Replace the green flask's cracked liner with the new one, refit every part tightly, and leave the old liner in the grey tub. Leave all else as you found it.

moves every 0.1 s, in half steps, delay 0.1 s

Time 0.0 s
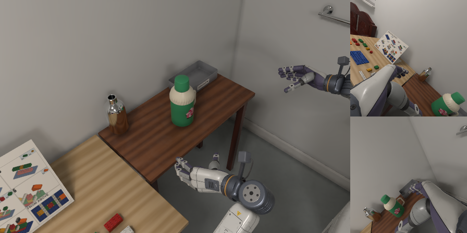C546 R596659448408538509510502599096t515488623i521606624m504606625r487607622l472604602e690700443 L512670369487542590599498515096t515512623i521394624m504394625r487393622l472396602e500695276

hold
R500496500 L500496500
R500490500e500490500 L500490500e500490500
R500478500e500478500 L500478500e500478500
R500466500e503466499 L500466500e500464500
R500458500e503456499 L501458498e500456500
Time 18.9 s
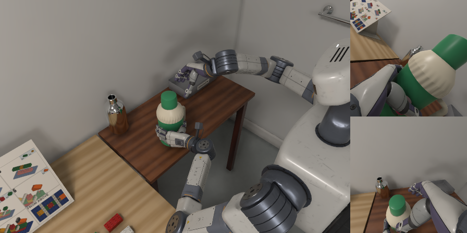C546 R502671455445582483470500595090t515494624i521599625m504599625r488600621l472599605e600670477 L489725452482526595598500519096t514513622i521391621m503392625r487392621l472397603e501719335

L494524485e524518477
L499524497e524514490
L501524498t499459501m501526501r501515503l499500500e523514495
L501520498e518512496
hold
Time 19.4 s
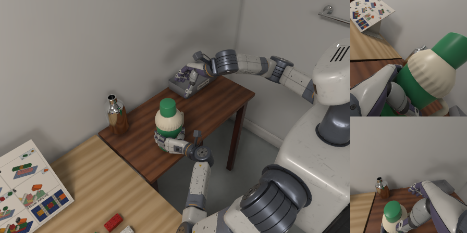C546 R502671455445582483470500595090t515494624i521599625m504599625r488600621l472599605e600670477 L488730450482525595598501519096t514513622i522391621m505392625r488392621l472398604e507724328

Lt498459501l501499499
hold
hold
R486516497t500501500i500499500r500497500l500498501 Li498533505r500515503l500498499
R472536494497498501500t500511502i500494501m500497500
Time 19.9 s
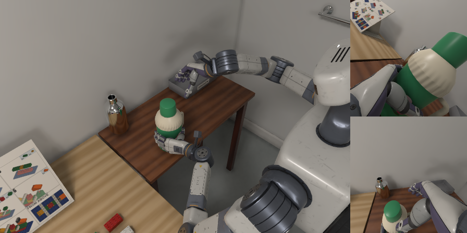C546 R502671455445582483470500595090t515494624i521599625m504599625r488600621l472599605e600670477 L488730449481524595598501519096t517513622i522391621m505392625r488392621l472397603e508725328

R457556488t500503500i500497500
R450566487t500514501i500493501m500496500
R450566487t500496499i500501500m500499500
R458558489e477520483
R469544490i500503499m500501500 Lr500516504l500501501
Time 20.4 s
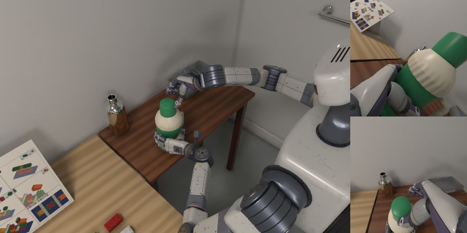C546 R491685452445582482469501595077t515502625i521594626m504596625r488597621l472597606e595677473 L488730449481525595598502519096t517513622i522391621m505392625r488392621l472395602e508725328

R478532495
R488518498
Lr500517503l500502501
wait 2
Rt500505500i500494500m500495500r500494500l500498501
Lt497458501l500499499
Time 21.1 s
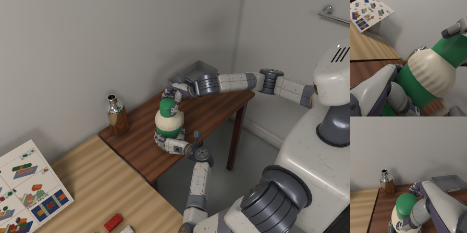C546 R487691451445582482469501595084t515497624i521596625m504596625r488597621l472597606e592679471 L488730449481525595598502519096t517513622i522391621m505392625r489393622l472398603e508725328

Ri500495500m500495500r500494500l500497501
Rt500504500i500494500m500495500r500494500l500496502
Rt499504500m500495500r500494500 Ll500498499
Rt500504500i500495500m500495500r500495500l500490502
Rt500504500i500495500m500495500r500495500l501492501
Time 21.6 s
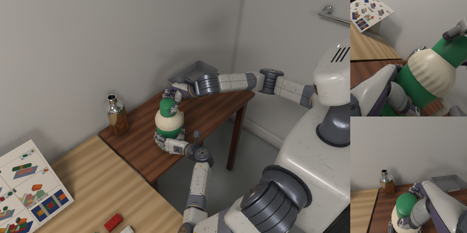C546 R487691451445582482469501595070t515503625i521587625m504589625r488588621l472593608e592679471 L488730449481525595598502519096t517513622i522391621m505392625r489393622l472397602e508725328

Rt500504500i500495500m500495500r500495500l500494500
R498502499t500504500i500501500m500501500r500495500l500496500
Rt500508500i500496500m500498500
Rt501526497i500486499m500492499
Rt503543490i499475496m500486497r500494500
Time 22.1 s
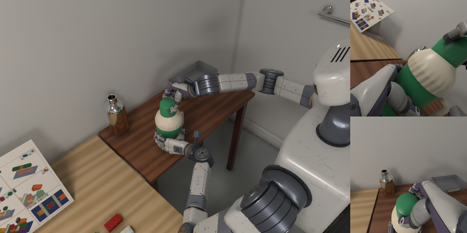C546 R487691451445582482469500595062t515508625i521585625m504586625r488580621l472582609e592679471 L488730449481525595598502519096t517513622i522391621m505392625r489393622l472395602e508725328

R497494501t504547487i499473495m500485497r500493499
R499482502t504547485i499471494m500482496l500498500
R499470502t504547485i500470494r501493499l500497500
R499458502t505547485
R500462500
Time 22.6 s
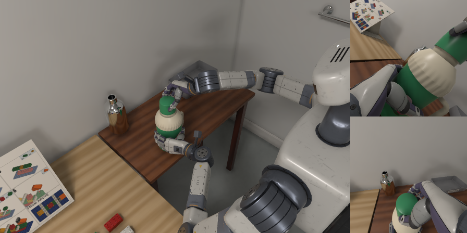C546 R487688451445582482469500595058t516511625i521584625m503585625r487579621l472579609e591678471 L488730449481525595598502519096t517513622i522391621m505392625r489393622l472395602e508725328

R497456501
R502448505
R508440514500504500500e495462509
R521460537500508500500
R539502562501514498500t501547485m501483497
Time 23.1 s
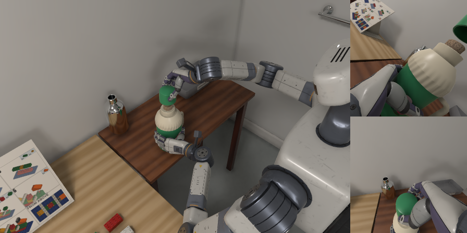C546 R488673452445581483471500596058t517511625i522584625m504585625r487578621l472578609e589671472 L488730449481525595598502519096t517513622i522391621m505392625r489393622l472395602e508725328

R551540582500518500500
R555554587500520500500e575528520
R555556587498520499500e575522518 Li499534505r501516503
R553554583500518500500e570520513
R553554583500520500500e568520509
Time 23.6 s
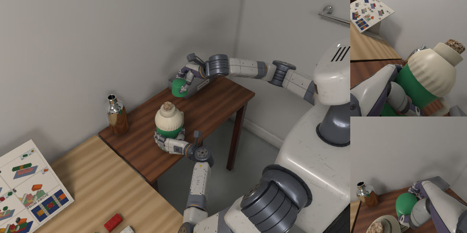C546 R500682471443582491485501599058t516511625i522583625m504585625r488578621l472578609e604674477 L488730449481525595598502519096t517513622i522391621m505392625r489393622l472395602e508725328

R556554585500520500500
R555554587501520498500
R554554584501520498500
R553554583500520500500
R553554583500520500500e553508499
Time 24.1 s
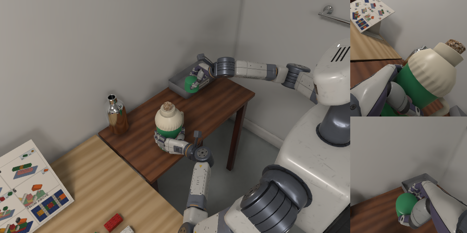C546 R515697496443582502504500600058t516511625i522583625m504585625r488578621l472578609e621680478 L488730449481525595598502519096t518513622i523391622m506392625r489393622l472395602e508725328

R550558580500518500500e547506498
R548568576500518500500e540512494
R542582566500516500500e533520490
R533594552500512500500e523526487
R522604535500508500500t500547485e510532485
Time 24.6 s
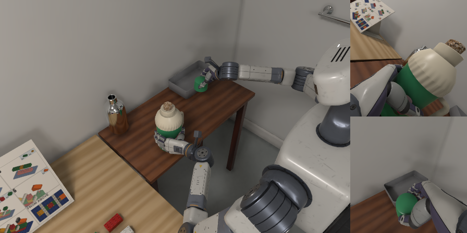C546 R527715515443582510519501598058t516511625i522583625m504585625r488578621l472578609e632683477 L488730449481525595598502519096t518513622i523391622m506392625r489393622l472395602e508725328

R509610516e501538482
R501602503e493538483
R500584500e492530485
R500560500
R498542499
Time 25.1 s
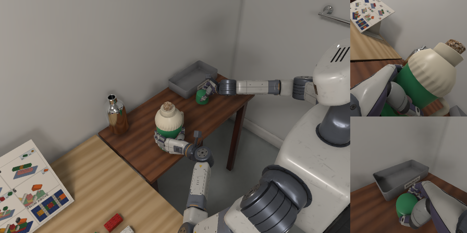C546 R529739518444582511521501598058t514510624i522583625m504585625r487579621l472578609e633691473 L488730449481525595598502519096t518513622i523391622m506392625r489393622l472395602e508725328

R500524500
hold
Rt504548485i498471494r501493499
hold
hold
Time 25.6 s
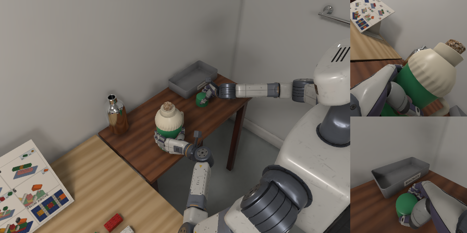C546 R529743518443581512521501598058t515510624i521583625m504585625r488579621l472578609e632693472 L488730449481525595598502519096t518513622i523391622m506392625r489393622l472395602e508725328

R499502502
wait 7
Rt501535492i499479497m500488498r500495499
R500504500t500511500i500494500m500497500r500499500
R498506499t500499500i500501500m500501500r500501500l500501500
Rt500497500i500503500m500503500r500504500l500504500
Rt500495499i500506500m500506500r500507500l500507500
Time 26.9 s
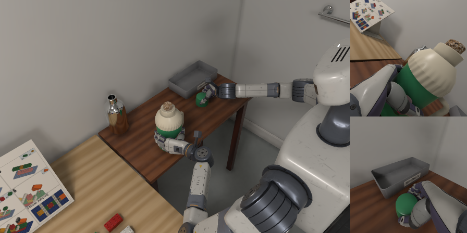C546 R529743519443582512521500598060t515508625i521583625m504585625r487578621l472578609e632693472 L488730449481525595598502519096t518513622i523391622m506392625r489393622l472395602e508725328

Rt499488499i500513500m500513500r500514500l500512499
Rt500492500i500509500m500509500r500511500l501509499
Rt500497500i500501500m500501500r500506500
Rt500503500m500496500l500503499
Rm500496500
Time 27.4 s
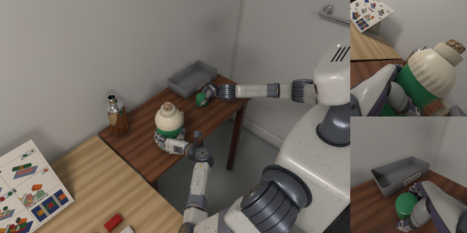C546 R529744518444582512521501598083t515498624i521596626m504597625r487592621l473591608e632694472 L488730449481525595598502519096t518513622i523391622m506392625r489393622l472395602e508725328

R500494500
R499472502
R497446501
R494422494502496496500
R489410483502490492500e501464519
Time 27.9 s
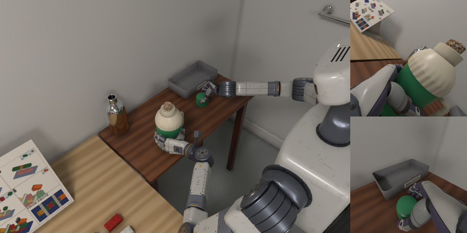C546 R529738518443582512521501598076t515501624i521592626m504592625r487593621l472594608e632692473 L488730449481525595598502519096t518513622i523391622m506392625r489393622l472395602e508725328

R477408467504480488500e493458521
R466410454506472485500e484458521
R461414447505466482500
R458414443505464482500
R458416443505466482500
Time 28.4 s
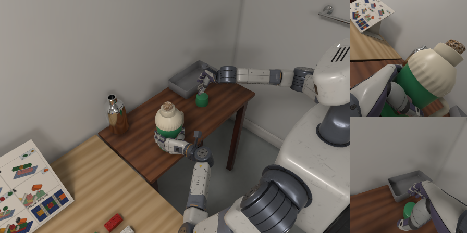C546 R524717510450586507506495600076t515501624i521592626m504592625r487593621l472594608e630682478 L488730449481525595598502519096t518513622i523391622m506392625r489393622l472395602e508725328

R456414442507466483500
R458416443508466481500e457454513
R457416440508464481500e449450511
R457424440505466482500e444452506
R455430437505466482500
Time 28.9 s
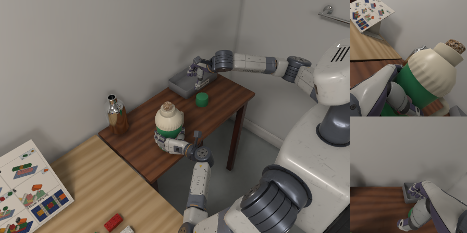C546 R514693493465594498471491595076t515501624i521592626m504592625r487593621l472594608e618671481 L488730449481525595598502519096t518513622i523391622m506392625r489393622l472395602e508725328

R451440435506464481500
R451452430508464481500
R449466427507466483500
R444478422507468483500
R441492416505466482500e427474476
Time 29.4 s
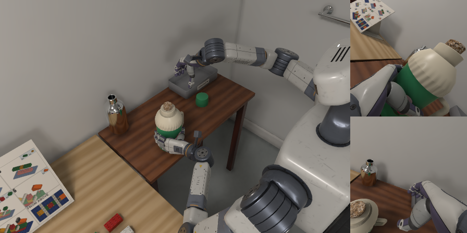C546 R504679477480598496444492583076t515501624i521592626m504592625r487593621l472594608e602662479 L488730449481525595598502519096t518513622i523391622m506392625r489393622l472395602e508725328

R439504412505466482500e425476471
R440516413507466483500e430486466
R447526421506470485500e437496466
R466544450503482490500e462510477
R484556480502492496500
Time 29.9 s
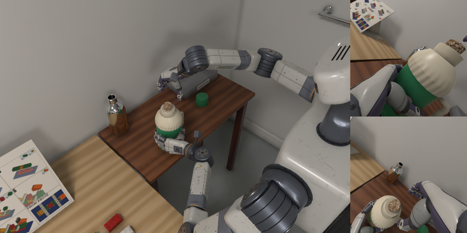C546 R489680453498600499420499560076t515501624i521592626m504592625r487593621l472594608e583657471 L488730449481525595598502519096t518513622i523391622m506392625r489393622l472395602e508724328

R496550498
R499534502
R500518500
hold
hold
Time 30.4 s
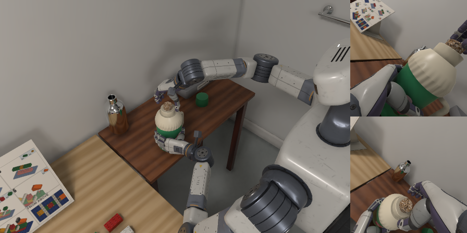C546 R487690450500600500418500557076t515501624i521592626m504592625r487593621l472594608e582662470 L488730449481525595598502519096t518513622i523391622m506392625r489393622l472395602e508725328

hold
Rt500507501i500496500m500495500r500495500l500496502
hold
Rt500506500i500496500m500495500r500495500
Ri500496500m500495500r500495500l500494500
Rt500502500i500496500m500495500r500495500
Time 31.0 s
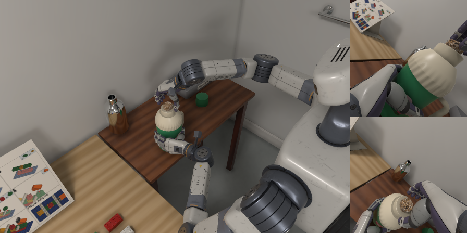C546 R487690450499600500418500557065t515507625i521588626m504588625r487588621l472590609e582662470 L488730449481525595598502519096t518513622i523391622m506392625r489393622l472395602e508725328

Rt500504500i500496500m500495500r500495500l500495500
Rt500504500i500496500m500495500r500495500l500495500
Rt500504500i500496500m500495500r500495500l500494500
Rt500504500i500495500m500495500r500495500l500495500
Rt500504500i500495500m500495500r500495500l500494500
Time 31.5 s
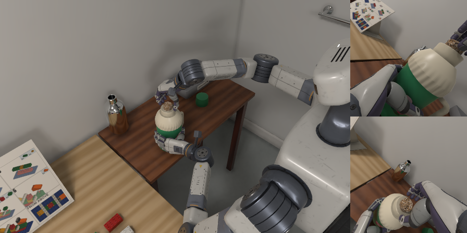C546 R487690450499600500418500557053t515512624i521582626m504580625r487580621l472580609e582662470 L488730449481525595598502519096t518513622i523391622m506392625r489393622l472395602e508725328

Rt500504500i500495500m500495500r500495500l500494500
Rt500504500i500494500m500495500r500495500l500495500
Rt500504500i500494500m500495500r500495500l500495500
Rt500505500i500494500m500495500r500495500l500495500
Rt500505500i500494500m500495500r500495500l500495500
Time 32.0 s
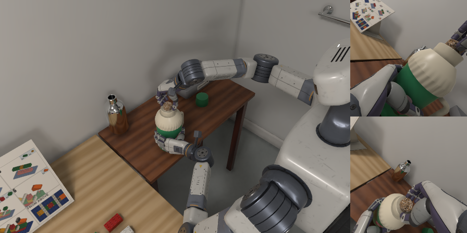C546 R487690450499600500418500557039t515518625i521573626m504572625r487572622l472572609e582662470 L488730449481525595598502519096t518513622i523391622m506392625r489393622l472395602e508725328

Rt500505500i500499500m500499500r500495500l500495500
Rt500501500i500498500m500499500r500495500
Rt501518496i500489497m500494498r500496500
Rt503534488i500479494m500489496
Rt505544480i499474490m500486494
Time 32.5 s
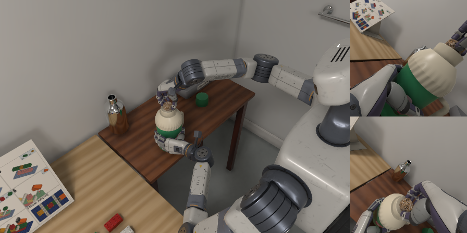C546 R487690450499600500418500557032t515522625i521570626m504570626r488564622l472565609e582662470 L488730449481525595598502519096t518513622i523391622m506392625r489393622l472395602e508725328

hold
Rt505543480i499472490m501485495r500498500l501498500
R498498504
R496490503 L503512499
R497482501
R498474499
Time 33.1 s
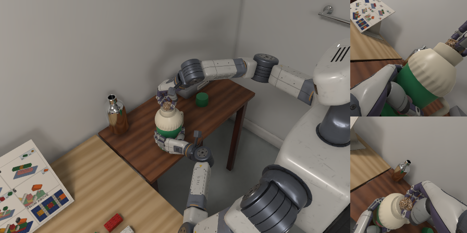C546 R487690451500600500418500557029t516525624i524570626m504568626r488561621l473563609e582662470 L488730450481525595598502519096t518513623i523391621m506392625r489393622l472395602e508725328

R500472500
hold
R499498502
Rt507541481i496471489m501484494 L501512498
hold
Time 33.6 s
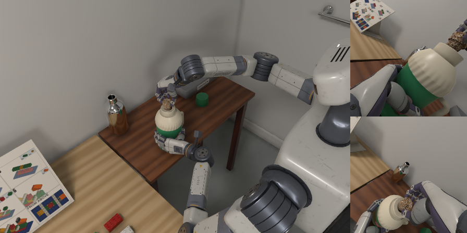C546 R487686450499600500418500557028t514526624i524570626m504568626r488561621l473563609e581660470 L488730450481525595598502519096t518513622i523391622m506392625r489393622l472395602e508725328

hold
R499492502t505535485i495475492m501487495
R499480502t505531489i495478493m501488496
R499462502t504527491i496480494m500489496
R500448500t502525492i498481495m501490497
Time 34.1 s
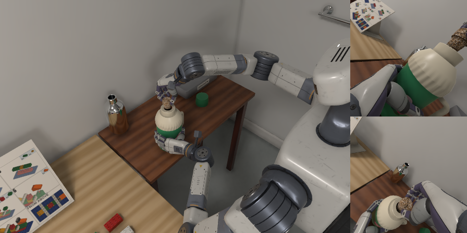C546 R487683451499600500418500557029t517525624i521571626m504568626r488561621l473563609e581659470 L488730450481525595598502519096t518513622i523391622m506392625r489393622l472395602e508725328

R519458515t501523493i499482495m501492497
R550490534t500522493
R575524554t500521494m501493497e582520542
R582542558e593526542
R584550559t499520495i499483496e601532537
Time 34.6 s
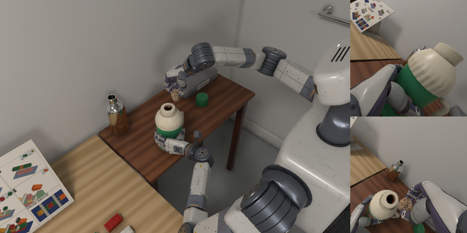C546 R498679458499600500418499557029t517524624i521571626m504567625r488561621l473563609e589657474 L488730449481525595598502519096t518513622i523391622m506392625r489393622l472395602e508725328

R583554556e598530528
R585552557i499484496m501494498
R585554557t501521494i498485496
R580556555
R576564553
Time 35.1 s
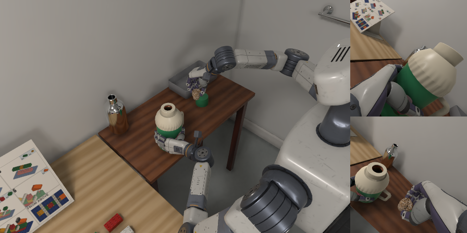C546 R520693473499600500418499557030t516523624i521570626m504567625r488561621l473563609e615665482 L488730449481525595598502519096t518513622i523391622m506392625r489393622l472395602e508725328

R567576548
R558586540
R543598530
R526606519e536528488
R511612508e516532488
